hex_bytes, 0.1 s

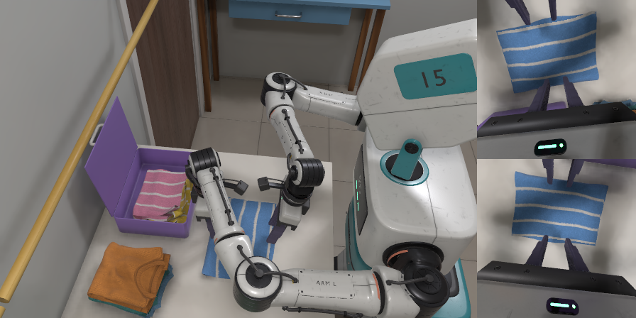R 89 1005 650, -24 97 4, 15 0 99, 44. L -62 1006 660, 7 100 -1, -15 0 -99, 35. Base. Camera 1054, 0 74 67, 100 0 0

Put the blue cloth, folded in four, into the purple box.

7E97F785480680B802A887E07E284D8067EC800BA7800800800
